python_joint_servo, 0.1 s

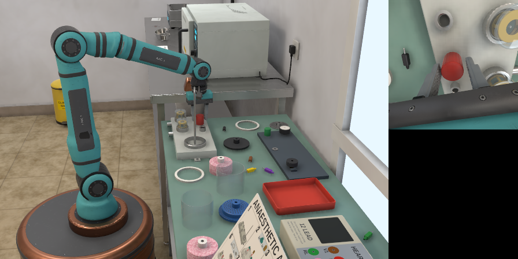R joints -29 -8 120 0 68 -79, 489 240 68, 1 0 -100, -95 -32 0, 45. Base. Camera 685 -1605 849, -11 90 -41, 99 11 -1
arm.servo_j([-0.514, -0.139, 2.092, -0.006, 1.183, -1.377])
arm.gripper.move(0.045)
base.move(0.000, 0.000, 0.000)

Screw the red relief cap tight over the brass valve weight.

arm.servo_j([-0.513, -0.136, 2.088, -0.003, 1.190, -1.560])
